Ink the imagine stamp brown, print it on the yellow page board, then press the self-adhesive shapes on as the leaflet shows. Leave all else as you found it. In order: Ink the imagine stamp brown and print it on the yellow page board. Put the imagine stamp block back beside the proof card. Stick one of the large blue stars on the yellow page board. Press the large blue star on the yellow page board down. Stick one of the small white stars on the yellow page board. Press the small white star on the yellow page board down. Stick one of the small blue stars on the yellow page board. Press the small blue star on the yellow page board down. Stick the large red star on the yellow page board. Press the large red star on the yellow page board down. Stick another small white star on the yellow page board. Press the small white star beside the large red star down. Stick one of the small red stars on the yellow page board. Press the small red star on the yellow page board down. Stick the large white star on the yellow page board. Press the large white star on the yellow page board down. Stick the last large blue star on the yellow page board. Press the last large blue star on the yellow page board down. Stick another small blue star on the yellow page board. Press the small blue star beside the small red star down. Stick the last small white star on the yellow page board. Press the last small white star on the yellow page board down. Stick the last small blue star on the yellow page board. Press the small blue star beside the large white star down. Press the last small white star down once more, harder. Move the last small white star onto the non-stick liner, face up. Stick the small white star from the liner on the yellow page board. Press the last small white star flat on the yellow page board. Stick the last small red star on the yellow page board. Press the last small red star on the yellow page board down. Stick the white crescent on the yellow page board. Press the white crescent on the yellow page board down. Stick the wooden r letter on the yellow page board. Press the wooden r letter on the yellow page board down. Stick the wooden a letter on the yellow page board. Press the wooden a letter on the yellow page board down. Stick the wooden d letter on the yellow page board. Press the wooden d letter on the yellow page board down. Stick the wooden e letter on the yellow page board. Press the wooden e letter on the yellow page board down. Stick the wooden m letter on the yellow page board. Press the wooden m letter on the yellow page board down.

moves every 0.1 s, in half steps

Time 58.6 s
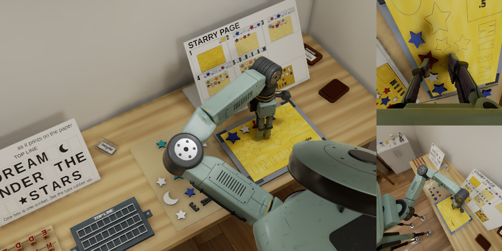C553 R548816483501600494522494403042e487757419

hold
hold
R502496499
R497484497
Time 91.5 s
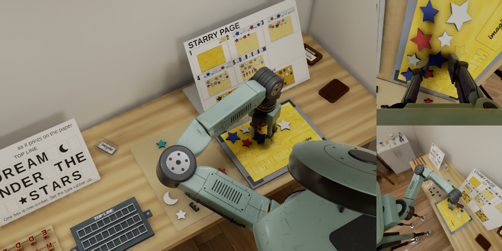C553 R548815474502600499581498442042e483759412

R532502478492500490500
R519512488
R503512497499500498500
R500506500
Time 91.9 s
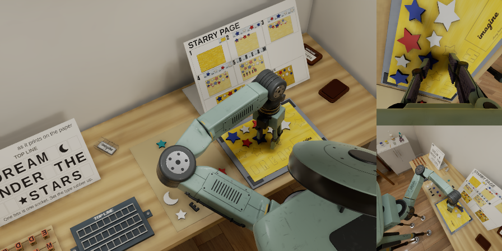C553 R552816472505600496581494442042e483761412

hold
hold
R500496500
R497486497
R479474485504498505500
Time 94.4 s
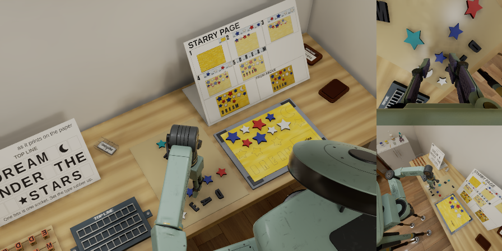C553 R489814428500600500591500458042e482766339

R503520501
R503524501
R502522499
R500516500
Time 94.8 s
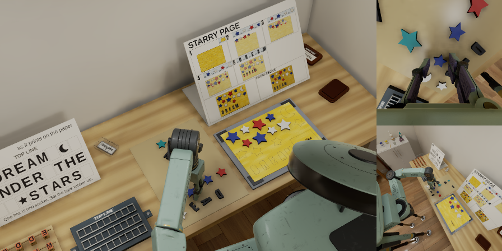C553 R489818428500600500591500458042e482768339

R498510501
hold
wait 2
R500500500500500500475
hold
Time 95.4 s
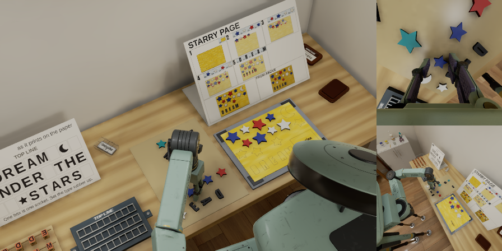C553 R489819429500600500591500458042e482769339

hold
hold
hold
hold
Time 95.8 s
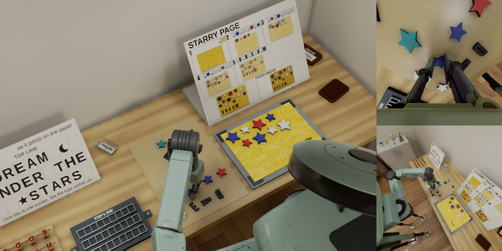C553 R489819429500600500591500458022e482769339

hold
R500500500500500500494
R500494500
R502482499
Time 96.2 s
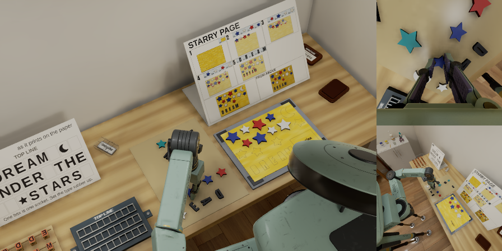C553 R489819429500600500591500458022e482769339

R512470508500502500500
R527462523500506500500
R549462540500510500500
R569470556500516500500
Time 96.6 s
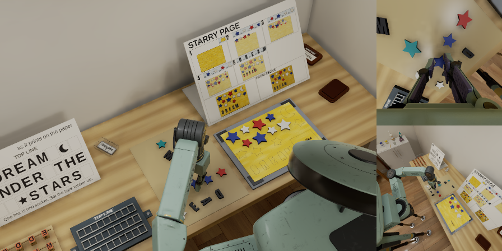C553 R495811433500600500589500454022e480764345

R582482565500520500500
R584490566502520499500
R587496568502520499500
R584502566501520497500
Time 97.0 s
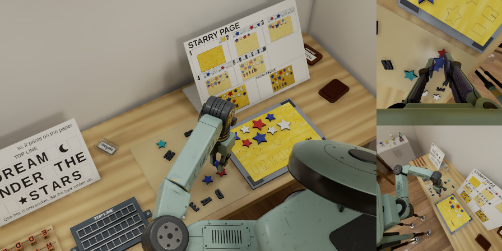C553 R514809448499600500581501441022e477757366

R577508563501518497500
R566514555502514499500
R550518542502512499500
R531522526502508499500
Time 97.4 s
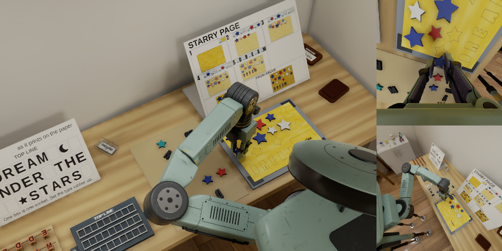C553 R528811459500600500574500432022e477755385

R514518513
hold
R500502500500500500500
R500500500
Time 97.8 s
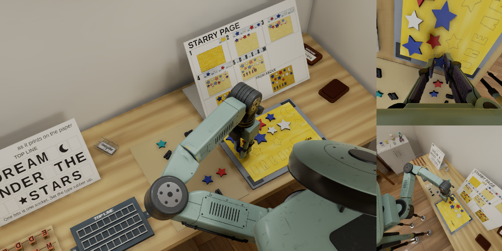C553 R530814461500600500573500431022e477756388

hold
R500502500
R501508502
R501514502
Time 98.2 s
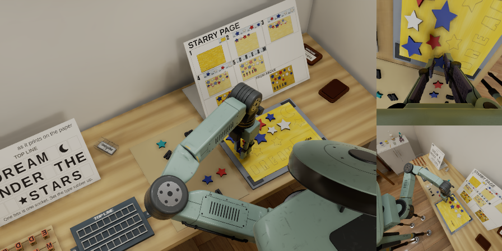C553 R531815461500600500573500431022e477756388

R500516500
R500514500
R500510500
R500506500
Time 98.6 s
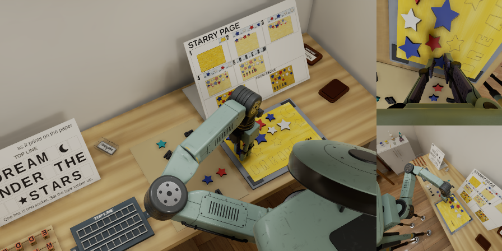C553 R530818461500600500573500431022e477757388

hold
R500502500
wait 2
R500502500500500500517
hold
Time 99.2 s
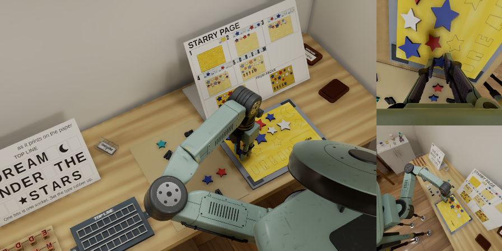C553 R530818461500600500573500431025e477758388

hold
hold
hold
hold
R500494500
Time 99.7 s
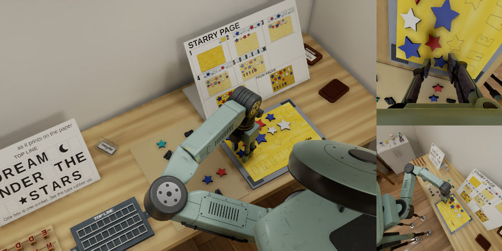C553 R530818461500600500573500431039e477758388

R500482500
R510480492497500497500
R526492474492500490500
R530504472492500490500
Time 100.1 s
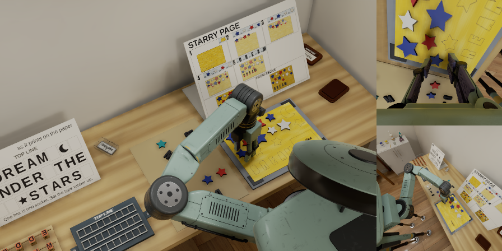C553 R533815459503600497573496431039e477757388

R515512485
R503512497
hold
hold
